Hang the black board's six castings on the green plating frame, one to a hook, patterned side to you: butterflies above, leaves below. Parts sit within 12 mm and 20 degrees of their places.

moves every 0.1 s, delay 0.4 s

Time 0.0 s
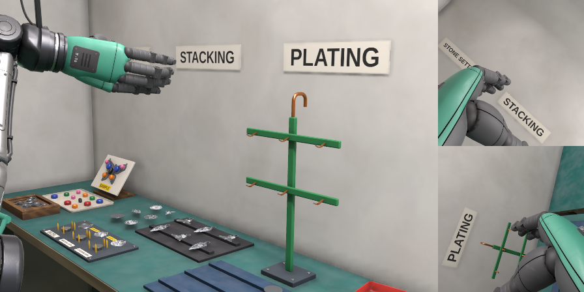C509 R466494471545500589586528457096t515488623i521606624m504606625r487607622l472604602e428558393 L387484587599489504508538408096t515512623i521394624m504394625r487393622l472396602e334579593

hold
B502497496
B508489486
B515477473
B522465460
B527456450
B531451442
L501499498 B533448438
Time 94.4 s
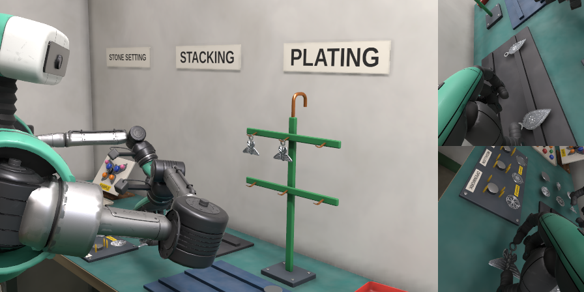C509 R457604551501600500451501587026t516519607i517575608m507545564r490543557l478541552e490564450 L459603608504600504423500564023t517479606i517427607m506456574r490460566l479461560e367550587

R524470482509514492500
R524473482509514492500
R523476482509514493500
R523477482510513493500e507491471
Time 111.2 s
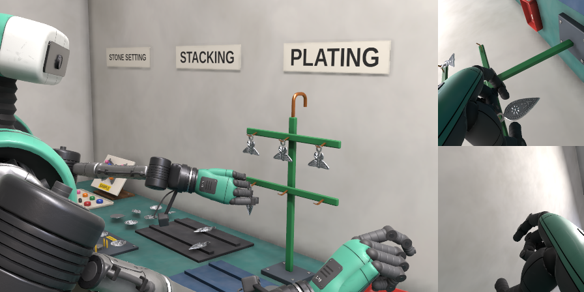C509 R562568415593529523529404505040t515509615i515584616m507543574r490541566l479539559e461534351 L517578548574526562436499576025t516480607i517426608m506456570r490459560l479461555e397567583

L484499489i500501500r500499502l501500503
L477502493498500503500l501500502
L473505501495500506500
L475508514492500510500t500499500
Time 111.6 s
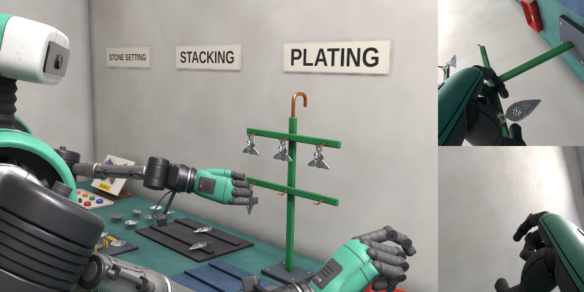C509 R562568415593529523529404505040t515509615i515584616m507543574r490541566l479539559e461534351 L515578546574526562436499576025t516481607i517425608m506457574r490461564l478461557e396567583

L480511525489500513500t500499500e473477509
L485511531488500514500e475475508
L489510532488500514500
L492510531488500514500
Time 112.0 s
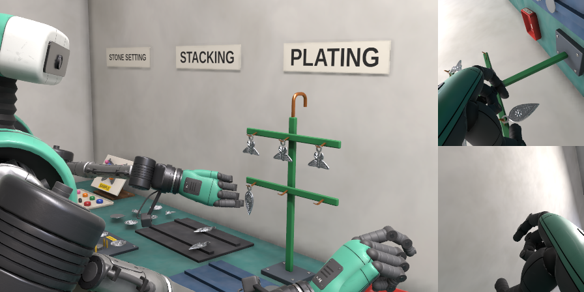C509 R562568415593529523529404505040t515509615i515584616m507543574r490541566l479539559e461534351 L506579545572533561436499577025t516481607i517426608m506457574r490460566l479461559e387564585

L493509530488500514500t500501500
L494509529488500514500t500498500i500503499m500500499r500500499l500500499
L494510529488500514500t500499500i500501500m500500501r500500501l500501500
L495510529488500514500i500502499m499500500r500500499
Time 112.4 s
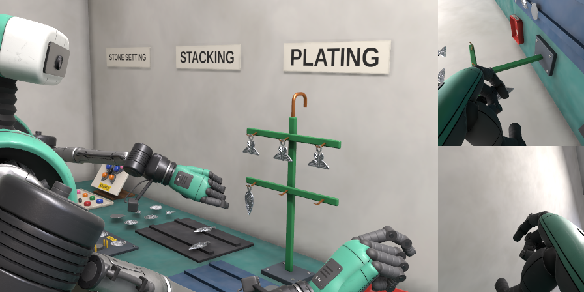C509 R562568415593529523529404505040t515509615i515584616m507543574r490541566l479539559e461534351 L499585558563557553436499577024t516480607i517426608m506457574r490460566l479461559e378555588

L496510529488500514500i500499500m500500501r500500501l500500501
L496511529488500515500
L496511530488500514500
L497511531488500514500
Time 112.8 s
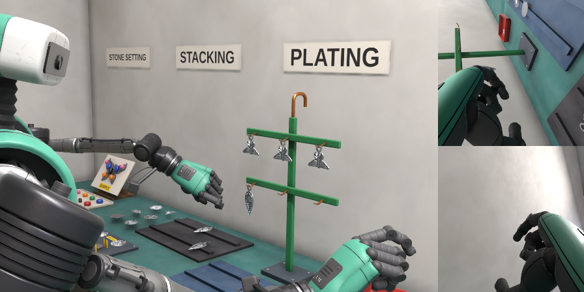C509 R562568415593529523529404505040t515509615i515584616m507543574r490541566l479539559e461534351 L496590570549577542435500576022t516479607i517428608m506457574r490460566l479461559e377552588

L497513531488500514500
L498514532488500514500
L498516533489499514500
L498517532490499513500e533501493
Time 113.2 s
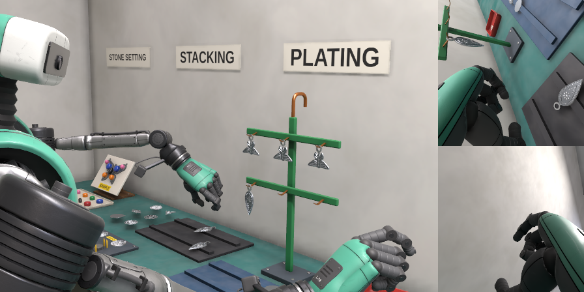C509 R562568415593529523529404505040t515509615i515584616m507543574r490541566l479539559e461534351 L493595583532591527435500576023t516479607i517427607m506457575r490460567l478461560e383553588

L497518530492500511500
L498518523495500506500
L498517514
L498510507
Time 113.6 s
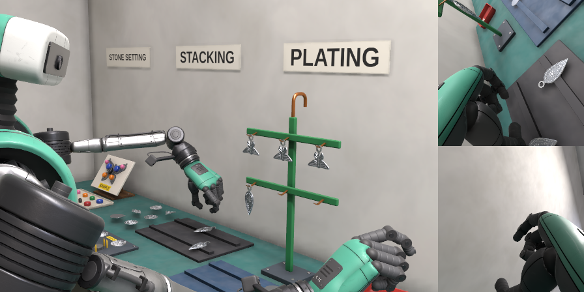C509 R562568415593529523529404505040t515509615i515584616m507543574r490541566l479539559e461534351 L491602596512599510435500576023t516479607i517427607m506457575r490460567l478461560e396555586

L499503503
hold
hold
L501506503500504500500
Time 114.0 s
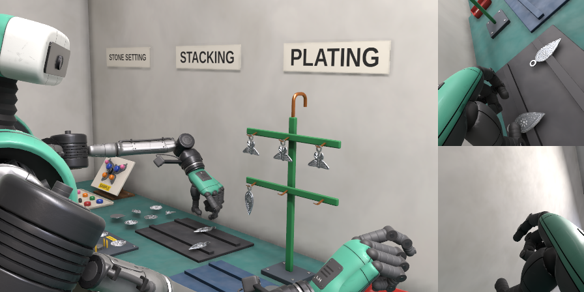C509 R562568415593529523529404505040t515509615i515584616m507543574r490541566l479539559e461534351 L490609603504600502435501576023t516479607i517427607m506457575r490460567l478461560e403557584

L501512505500509500500
L501516504500508501500
L501516502501505501500
L501514501
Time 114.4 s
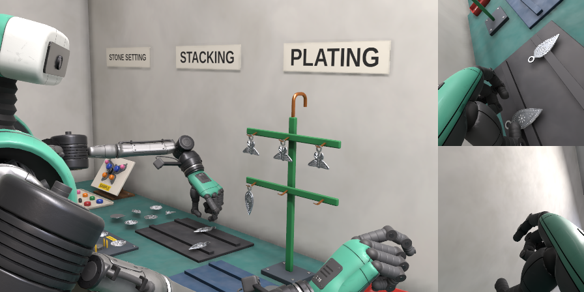C509 R562568415593529523529404505040t515509615i515584616m507543574r490541566l479539559e461534351 L490610604504600503435500576023t516479607i517427607m506457575r490460567l478461560e403557583

L500509500
L499505500
hold
hold
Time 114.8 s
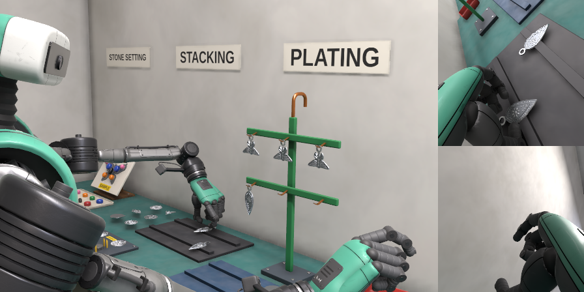C509 R562568415593529523529404505040t515509615i515584616m507543574r490541566l479539559e461534351 L491617606504600503444500583023t516479607i517427607m506457575r490460567l478461560e411559580

Lt501495500i500504501
hold
Li501504501
L500502501500500500500i500505501
Lt500499500
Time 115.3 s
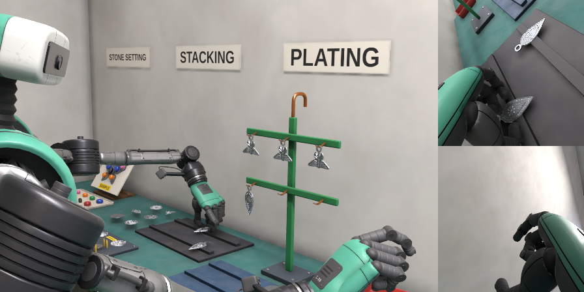C509 R562568415593529523529404505040t515509615i515584616m507543574r490541566l479539559e461534351 L491618606504600503444500583023t516479606i517427607m506457575r490460567l478461560e411560579

Lt500498500i500505501
Lt500497500i500505500
Lt500500499i500501499m500500499r500500499
L499502501t500497498i500503498m500500497r500500497l501500498
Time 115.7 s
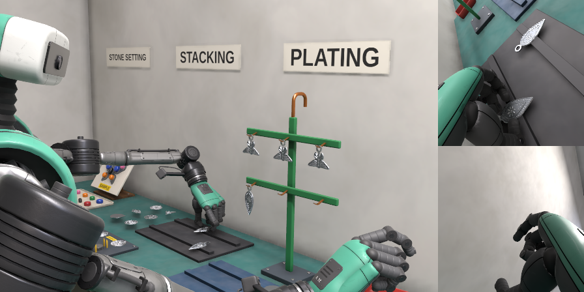C509 R562568415593529523529404505040t515509615i515584616m507543574r490541566l479539559e461534351 L491618606504600503444500583015t517474606i517433607m506457575r490460567l478461560e412560579

hold
L499500500i501504499m500500497r500500497l501500497
L499497500m500500497r500500497
L499492500i501505499m500500497r500500497l501500497
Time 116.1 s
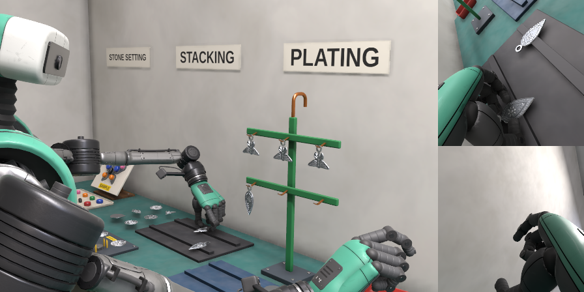C509 R562568415593529523529404505040t515509615i515584616m507543574r490541566l479539559e461534351 L491618606504600503444500583014t517474606i517434607m506457574r490460566l478461560e412560579

L500486500m500500497r500500497
L496483495
L489481484501500499500m500500497r500499498l500499498
L486480473503500497500e454493517
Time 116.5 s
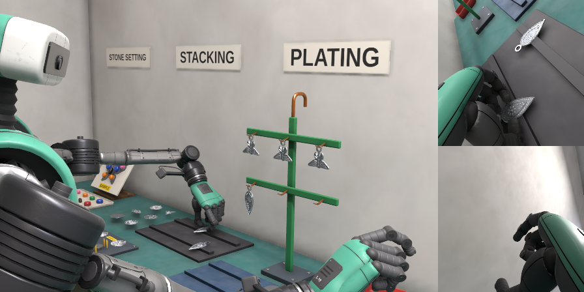C509 R562568415593529523529404505040t515509615i515584616m507543574r490541566l479539559e461534351 L491617606504600503444500583013t517473606i518434608m506456569r490460562l479461556e411559580

L489478465506499493500
L494477459508498490500m500499499r500499499l500499499
L499477453509498488500
L504477449511499486500
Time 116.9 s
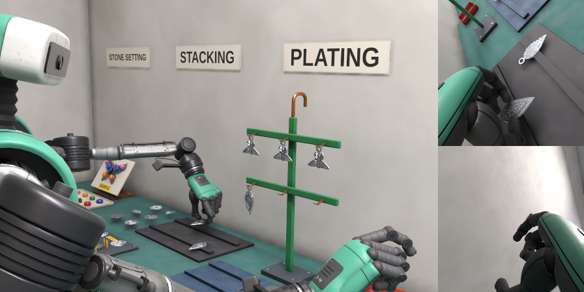C509 R562568415593529523529404505040t515509615i515584616m507543574r490541566l479539559e461534351 L487609600506600506444499583013t517473606i518434608m506456566r490460559l479460553e399557585

L508479449511499485500r499499499
L510480451511499484500
L513481453511499484500
L515483454512498485500e507498500
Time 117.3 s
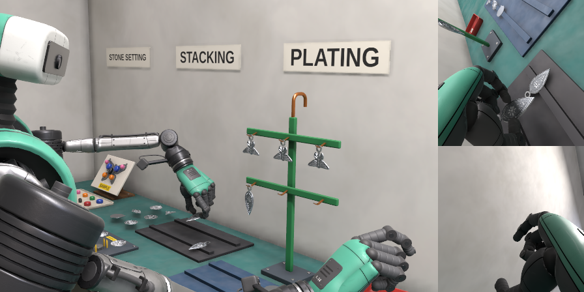C509 R562568415593529523529404505040t515509615i515584616m507543574r490541566l479539559e461534351 L488599581522595521441496581014t517473607i518434608m506455565r490459558l479459553e383554588

L517484454512498485500e514500500
L518483456511499484500
L520484457511499484500
L523484458512498484500
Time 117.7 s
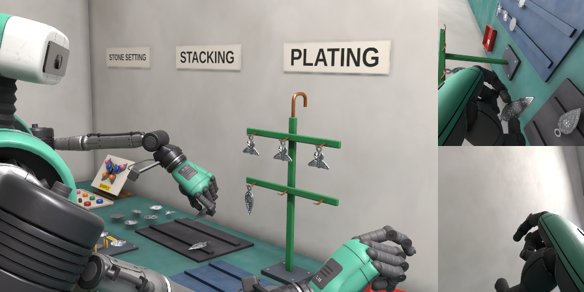C509 R562568415593529523529404505040t515509615i515584616m507543574r490541566l479539559e461534351 L493592564540585535439496579014t517473607i518434608m506455565r490458558l478459552e380553588

L526485458512498484500
L529485458511499484500
L531485461510499485500
L532487467509499486500e542511478
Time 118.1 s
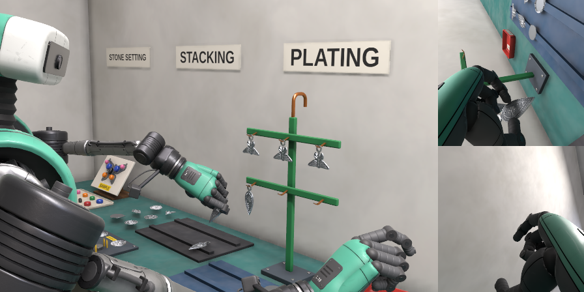C509 R562567415593529523529404505040t515509615i515584616m507543574r490541566l479539559e461534351 L504584543558564551436496577014t517473607i518434608m506455565r490458558l478459552e393556586

L532490476508499488500
L530493486506500492500
L524497497504500496500
L517499504
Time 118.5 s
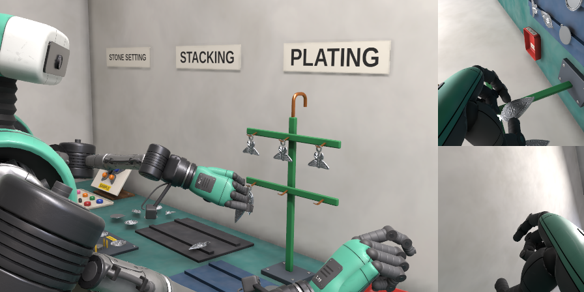C509 R562568415593529522529404505040t515509615i515584616m507543574r490541566l479539559e461534351 L517577527568542560434499576014t517473606i518434608m506455565r490458558l478459552e412563578

L509500505
hold
hold
L502501502
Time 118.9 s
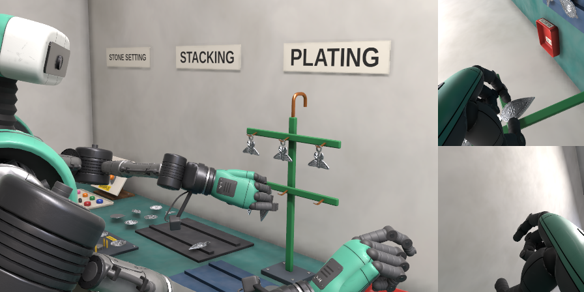C509 R562568415593529523529404505040t515509615i515584616m507543574r490541566l479539559e461534351 L528575524571533563434499575014t517473606i518434608m506455565r490458558l478459552e421564573

L504503505
L505504506
L505504505
L505504504501500499500
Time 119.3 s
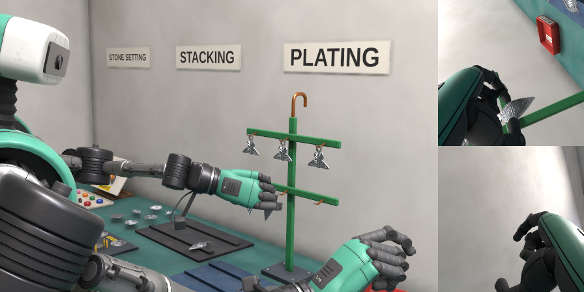C509 R562568415593529523529404505040t515509615i515584616m507543574r490541566l479539559e461534351 L529575525571532562434499575014t517473606i518434608m506455565r490458558l478459552e421564573

L504504504502500498500
L505503505502500497500
L505503505502500496500
L504502503502500497500
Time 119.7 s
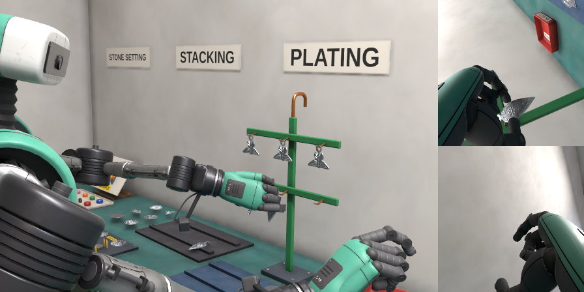C509 R562568415593529523529404505040t515509615i515584616m507543574r490541566l479539559e461534351 L531577527571532563434499575014t517473606i518434608m506455565r490458558l478459552e421564573

hold
hold
L500499501
hold
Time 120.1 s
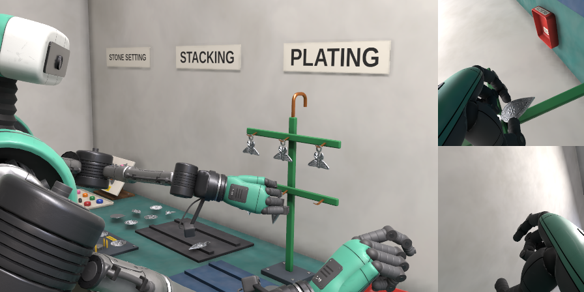C509 R562568415593529523529404505040t515509615i515584616m507543574r490541566l479539559e461534351 L533578529572527564434500575014t517473606i518434608m506455565r490458558l478459552e420566572

hold
Lt500498499i500504498
Lt500499500i500501500
Lt500501500i500499500
Lt500502500i500498500
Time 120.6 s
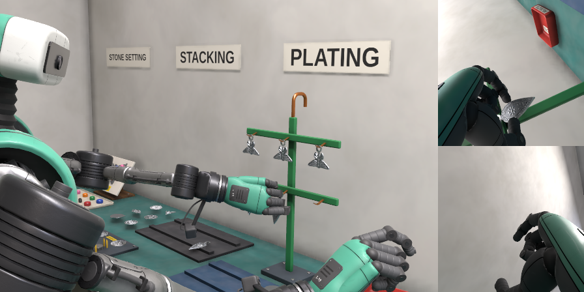C509 R562568415593529523529404505040t515509615i515584616m507543574r490541566l479539559e461534351 L534578529573526564434499575014t517473606i518434608m506455565r490458558l478459552e420566572

Lt500503500i500496500
Lt499508501i499492500m500501504r500501504l500500502
Lt499506500m500500506l500500503
Lm500500506l500500503
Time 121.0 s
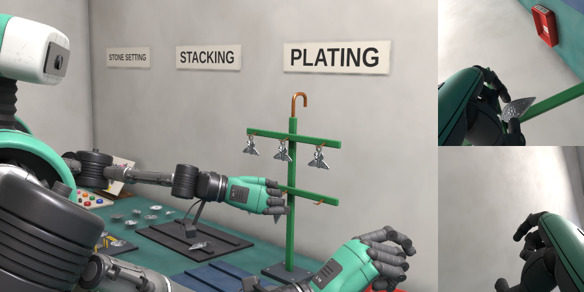C509 R562568415593529523529404505040t515509615i515584616m507543574r490541566l479539559e461534351 L534578529573526564434499575014t517474607i517434608m506455565r490458558l478459552e420566572

Lm500500505r500500502l501502504
Lr500500502
L499500499m500500502r500500502l501501503
L496500497m500500501r500500502
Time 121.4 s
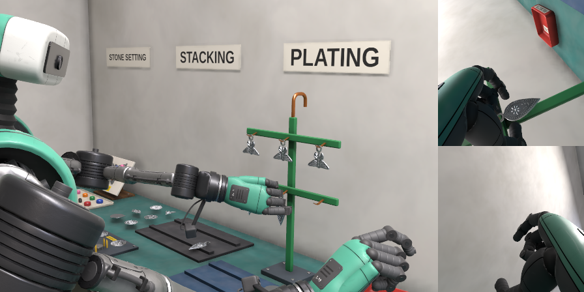C509 R562568415593529523529404505040t515509615i515584616m507543574r490541566l479539559e461534351 L534578529573526564434499575024t517480607i517426608m506456568r490459561l478459554e420566572

L493499494r500500502
L489498491
L484499489i500501499
L476503496t500499500r500500501e488501507
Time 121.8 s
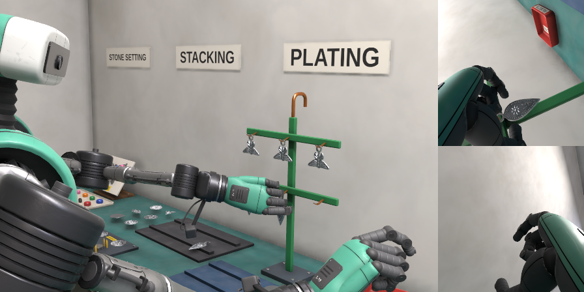C509 R562568415593529523529404505040t515509615i515584616m507543574r490541566l479539559e461534351 L534578529572526564434499575026t516481607i516425608m506456573r490459563l479461558e420566572

L470508507e478501513
L469512518498500503500e469499518
L472514525494500507500e466495519
L477511527490500510500t500498500i500502500m500500499r500500499e468488518
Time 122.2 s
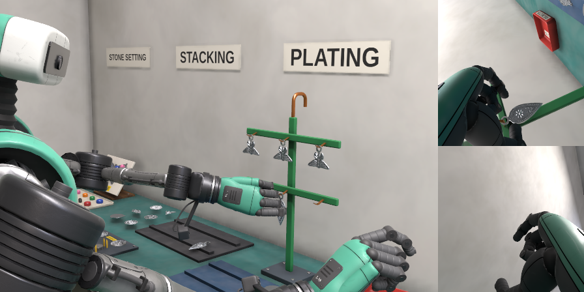C509 R562568415593529523529404505040t515509615i515584616m507543574r490541566l479539559e461534351 L529578525573526563434500575026t516481607i516425608m506456574r490459565l479461559e419567572

L481511526488499513500t500499500i500501500m500500501r500501500
L483509524487499514500i500502500m500501500
L485509523487500514500t500501500i500500501m500500501
L486509523487500514500t500501500
